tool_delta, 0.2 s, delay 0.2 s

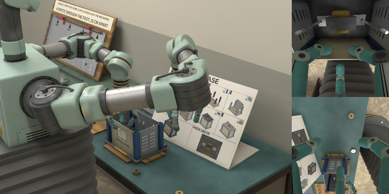R 94 662 1281, 0 100 1, -99 0 -15, 78, tips 0 -47 147, 41 23 147, -40 23 147. L -111 786 1505, -2 100 1, 92 2 -39, 39, tips 0 27 147, 24 -13 147, -25 -15 146. Base. Camera 909, -1 41 91, 100 3 0

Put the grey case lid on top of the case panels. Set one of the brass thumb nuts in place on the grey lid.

R500500500500500500501t500500500i501501500m499501500 L579461444500500500502t500501500i502499500m500500500 B500500500
